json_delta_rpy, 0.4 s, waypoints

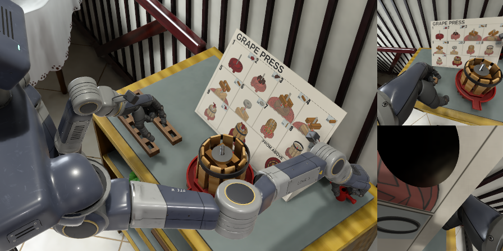R 743 -363 43, 0 0 -100, 96 -26 0, 20, tips 15 28 124, 24 63 125, 7 64 125, -10 40 59, -21 40 54. L 374 -3 205, 25 -43 -87, -86 -50 0, 33, tips 15 -14 124, 15 -80 125, 6 -44 74, -9 -40 66, -21 -39 59. Base. Camera -27 -725 1143, 38 55 -75, 82 -57 0

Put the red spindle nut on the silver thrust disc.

{"right": {"position": {"x": -21.6, "y": 1.6, "z": 28.6}, "grip": 0.06, "thumb": {"thumb_x": 1.8, "thumb_y": 16.1, "thumb_z": -4.7}, "index": {"index_x": -1.1, "index_y": -8.5, "index_z": -2.7}, "middle": {"middle_x": -0.3, "middle_y": -7.8, "middle_z": -2.8}, "ring": {"ring_x": 0.0, "ring_y": 1.8, "ring_z": -3.5}, "little": {"little_x": -0.2, "little_y": 1.8, "little_z": -3.3}}, "left": {"position": {"x": 0.5, "y": 0.0, "z": 0.5}, "rotation": {"roll": -0.1, "pitch": -0.2, "yaw": 0.0}, "thumb": {"thumb_x": -0.3, "thumb_y": -0.4, "thumb_z": 0.0}, "index": {"index_x": 0.0, "index_y": -0.2, "index_z": 0.0}, "middle": {"middle_x": 0.0, "middle_y": 0.0, "middle_z": 0.1}, "ring": {"ring_x": -0.1, "ring_y": -0.1, "ring_z": -0.7}, "little": {"little_x": 0.2, "little_y": 0.1, "little_z": 0.0}}, "base": {"forward": 0.1, "left": -0.3, "turn_left": 0.0}}
